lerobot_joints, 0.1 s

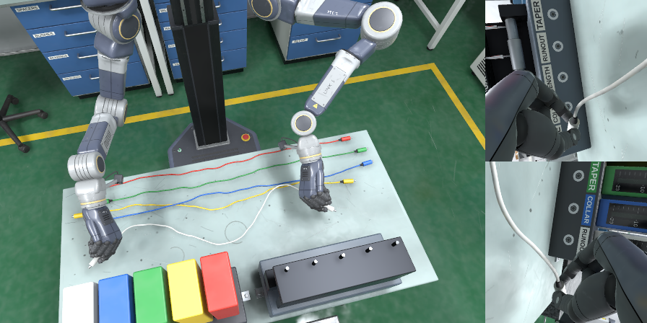R joints 51 28 -40 91 24 -53 -68, 607 -374 70, 52 -56 -64, 73 68 0, 2, tips 15 34 124, 16 58 125, 6 45 63, -10 42 56, -22 41 51. L joints 45 91 -122 98 11 -47 44, 603 247 70, 53 56 -64, -73 69 0, 2, tips 16 -35 124, 16 -59 126, 7 -45 64, -10 -43 57, -21 -41 52. Torso joints 587. Base. Camera 878 -53 943, -46 11 -88, 22 97 0
{"right_j1.pos": 50.9, "right_j2.pos": 28.0, "right_j3.pos": -40.2, "right_j4.pos": 91.2, "right_j5.pos": 23.6, "right_j6.pos": -53.2, "right_j7.pos": -68.2, "right_grip.pos": 2, "right_thumb_x.pos": 15.3, "right_thumb_y.pos": 34.0, "right_thumb_z.pos": 123.9, "right_index_x.pos": 16.1, "right_index_y.pos": 57.6, "right_index_z.pos": 125.2, "right_middle_x.pos": 6.5, "right_middle_y.pos": 45.1, "right_middle_z.pos": 62.6, "right_ring_x.pos": -9.9, "right_ring_y.pos": 41.9, "right_ring_z.pos": 56.3, "right_little_x.pos": -21.7, "right_little_y.pos": 41.4, "right_little_z.pos": 51.1, "left_j1.pos": 44.7, "left_j2.pos": 91.4, "left_j3.pos": -122.4, "left_j4.pos": 97.7, "left_j5.pos": 10.5, "left_j6.pos": -46.9, "left_j7.pos": 43.7, "left_grip.pos": 2, "left_thumb_x.pos": 15.9, "left_thumb_y.pos": -35.2, "left_thumb_z.pos": 124.2, "left_index_x.pos": 16.2, "left_index_y.pos": -58.7, "left_index_z.pos": 125.5, "left_middle_x.pos": 6.7, "left_middle_y.pos": -44.9, "left_middle_z.pos": 64.0, "left_ring_x.pos": -9.7, "left_ring_y.pos": -42.8, "left_ring_z.pos": 57.0, "left_little_x.pos": -21.3, "left_little_y.pos": -41.0, "left_little_z.pos": 51.9, "t1.pos": 586.7, "forward.pos": 0.0, "left.pos": 0.0, "turn_left.pos": 0.0}

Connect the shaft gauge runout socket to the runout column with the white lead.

{"right_j1.pos": 54.6, "right_j2.pos": 31.0, "right_j3.pos": -42.1, "right_j4.pos": 88.1, "right_j5.pos": 41.5, "right_j6.pos": -54.7, "right_j7.pos": -85.1, "right_grip.pos": 0, "right_thumb_x.pos": 16.1, "right_thumb_y.pos": 45.6, "right_thumb_z.pos": 120.1, "right_index_x.pos": 17.8, "right_index_y.pos": 46.7, "right_index_z.pos": 121.5, "right_middle_x.pos": 6.4, "right_middle_y.pos": 45.1, "right_middle_z.pos": 62.5, "right_ring_x.pos": -10.0, "right_ring_y.pos": 42.1, "right_ring_z.pos": 56.0, "right_little_x.pos": -21.3, "right_little_y.pos": 41.4, "right_little_z.pos": 51.1, "left_j1.pos": 44.7, "left_j2.pos": 91.9, "left_j3.pos": -122.7, "left_j4.pos": 96.3, "left_j5.pos": 6.4, "left_j6.pos": -34.6, "left_j7.pos": 40.7, "left_grip.pos": 0, "left_thumb_x.pos": 16.9, "left_thumb_y.pos": -46.7, "left_thumb_z.pos": 120.2, "left_index_x.pos": 17.9, "left_index_y.pos": -47.4, "left_index_z.pos": 121.1, "left_middle_x.pos": 6.7, "left_middle_y.pos": -44.9, "left_middle_z.pos": 63.4, "left_ring_x.pos": -9.8, "left_ring_y.pos": -43.3, "left_ring_z.pos": 56.3, "left_little_x.pos": -21.3, "left_little_y.pos": -42.0, "left_little_z.pos": 51.0, "t1.pos": 587.6, "forward.pos": -0.2, "left.pos": -0.1, "turn_left.pos": 0.0}
